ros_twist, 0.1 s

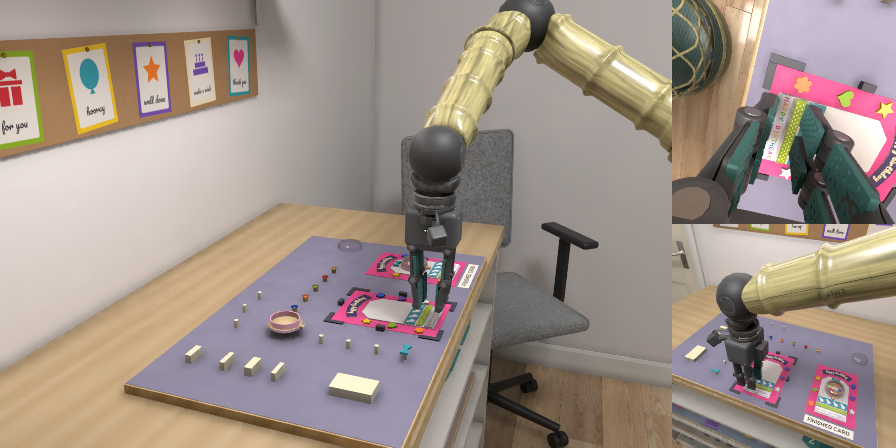R 576 57 69, 0 0 -100, 100 -2 0, 23. Camera 395 978 498, 33 -89 -31, -94 -35 -1

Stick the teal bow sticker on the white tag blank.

twist: {linear: {x: 0.021, y: 0.210, z: 0.018}, angular: {x: 0.00, y: 0.00, z: 0.00}}
gripper: {position: 0.023}
